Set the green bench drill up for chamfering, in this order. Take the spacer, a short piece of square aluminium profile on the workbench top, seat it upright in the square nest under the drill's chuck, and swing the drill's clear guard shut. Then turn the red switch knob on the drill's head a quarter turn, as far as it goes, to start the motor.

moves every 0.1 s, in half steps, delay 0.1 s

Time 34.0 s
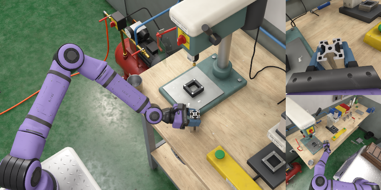C555 R526877480597526499499500400040e399802511

R498428500500498500500
R500420506500494500500
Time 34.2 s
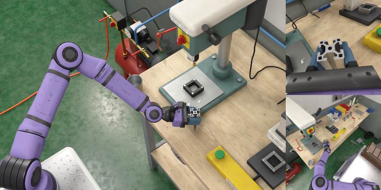C555 R526872480597526499499500400040e398798510

R500430522500484500500e502424470
R501448540500474498500e512430467
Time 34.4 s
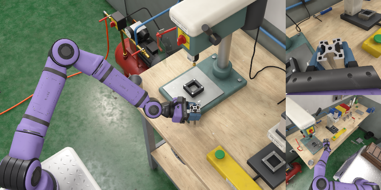C555 R526863481597526501501500400040e396790508

R503466550500468498500
R500484552500466500500
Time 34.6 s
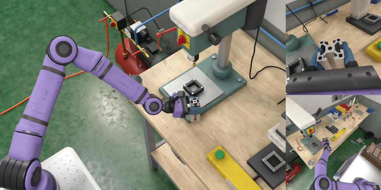C555 R526858486596526510511500401040e397782505

R498494554500466500500
R498498554500466500500
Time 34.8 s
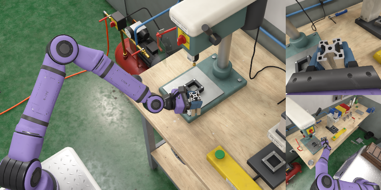C555 R526856492594526522523500403040e400778502

R500498554502464500500
R499498550500466500500
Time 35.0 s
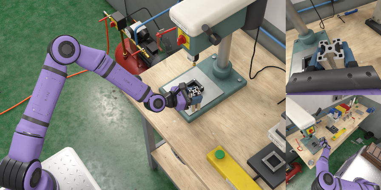C555 R526856498591525534535500406040e402777500

R499500544500470500500
R497500538500474500500
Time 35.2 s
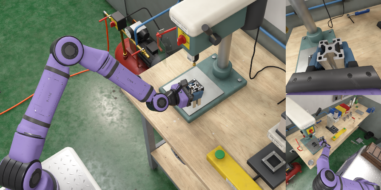C555 R526856504585525545547500412040e405776498

R501498518500486498500
R500496504
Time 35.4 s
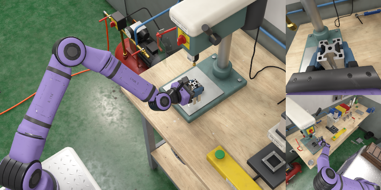C555 R526856509581525554555500417040e407776497

hold
hold
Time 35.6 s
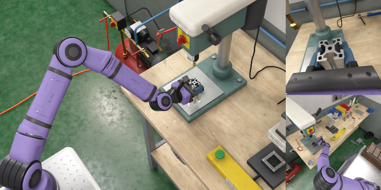C555 R526856510580525555557500418040e408776497

R497498518500500496500e498506504
R495498538499500492500e487518515
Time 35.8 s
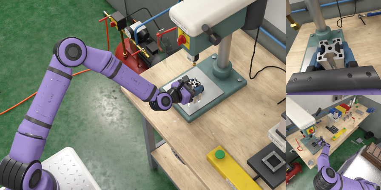C555 R526856510580525555557500418040e408776497

R494500552499500490500
R494500554499500488500
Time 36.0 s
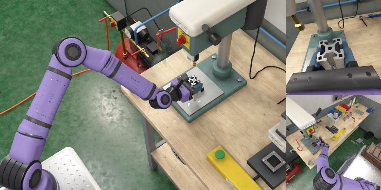C555 R526856514580523555557498418040e406777498

R494500558499500488500
R497500550499500490500
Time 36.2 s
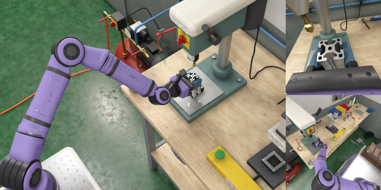C555 R525857520581520555557495418040e403781502

R497504540500500494500
R498506524500500496500
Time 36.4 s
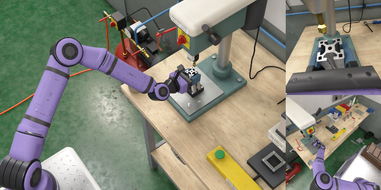C555 R525857526582517555556492418040e401785504

R497508512
R498508502
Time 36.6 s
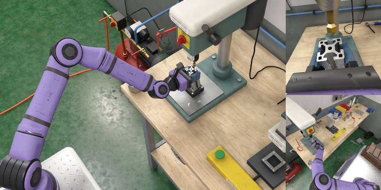C555 R525858529582516555556491418040e400788506

R494506498e504500498
R490502497e500496498
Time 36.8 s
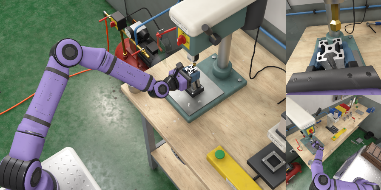C555 R525859530582516555556491418040e400789506

R490498497e494498502
R490500499
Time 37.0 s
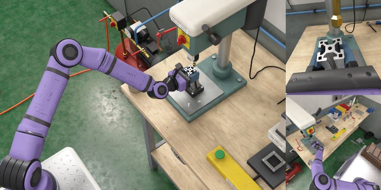C555 R524860530582515555556491418040e400789506

R494504500
R498512500502500504500
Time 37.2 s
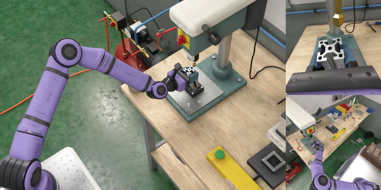C555 R524860530582515555556490418040e399789507

R508518497503500514500
R516522495504500524500
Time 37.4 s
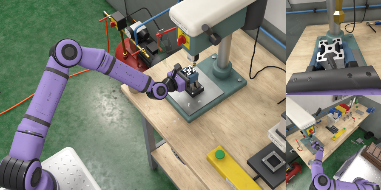C555 R524861530583515554556490418040e399790507

R517520493505500520500
R510518495503500512500
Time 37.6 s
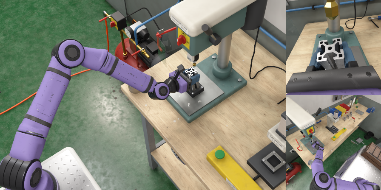C555 R526864530581521555557496418040e403788505

R504510496502500506500
hold
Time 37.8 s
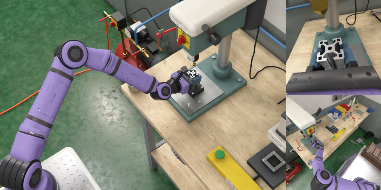C555 R527866530580525555557500418040e406788503

hold
R500500496500500500522
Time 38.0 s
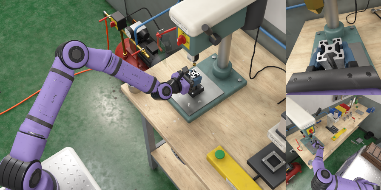C555 R527867530579525555557501418040e406787503

hold
hold
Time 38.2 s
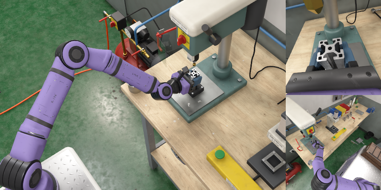C555 R527867530579525555557501418040e406787503

hold
hold
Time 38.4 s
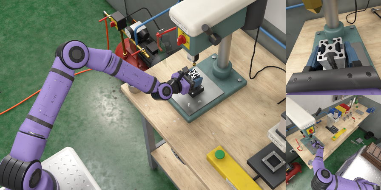C555 R527867529579526555557501418060e407787503

hold
R496496496
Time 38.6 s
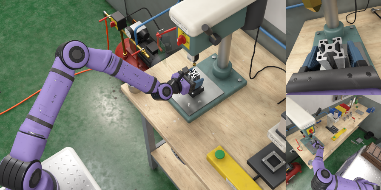C555 R527867529579525555557501418062e407787503

R479490483500500498500
R460482469502502498500
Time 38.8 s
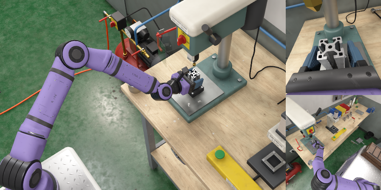C555 R526867529579525555557501418062e406787503

R441476456502502498500e462462499
R429472447502502496497e454452497
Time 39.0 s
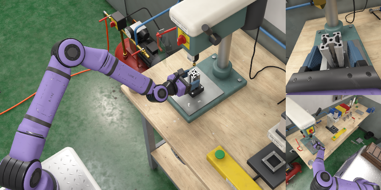C555 R521865525580524555556501417062e403785504

R421468448502502496500
R416464462502504496492
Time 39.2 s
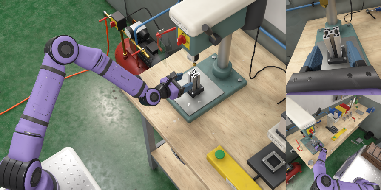C555 R512862520581523555556500417059e398780503

R418462494502504496500
R418460526504504496489e416466502
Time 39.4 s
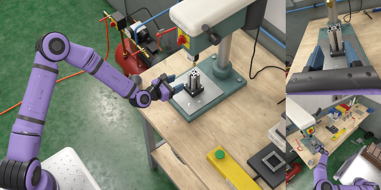C555 R503858517582522553555500416051e391775503

R428460551504506496500e416474502
R437462566504506496489e418486504
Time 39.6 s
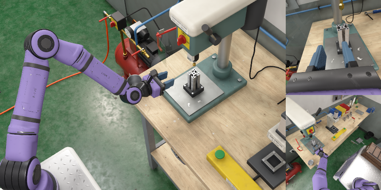C555 R495854521583520553553500416040e382771503

R441464574504504496500e419496506
R441464576502504494489e419500506
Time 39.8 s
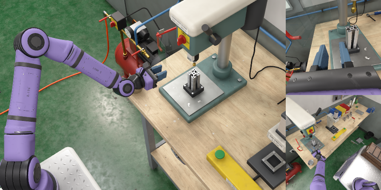C555 R489850529584518551552500414029e373770504

R443464574502504494500
R441464574504504496491
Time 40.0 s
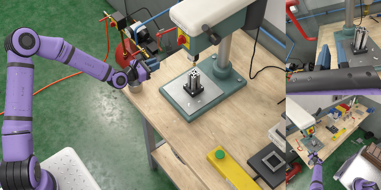C555 R483847538585516550550500414018e364769505

R445464576504504496500e407538514
R457464577504502496493e415554518
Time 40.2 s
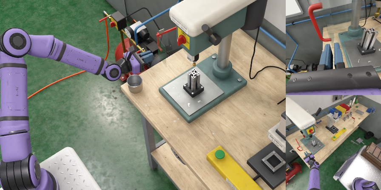C555 R477843546586514548549500413008e355771505

R485468577502502496500e442566524
R517474569502502496500e484564527
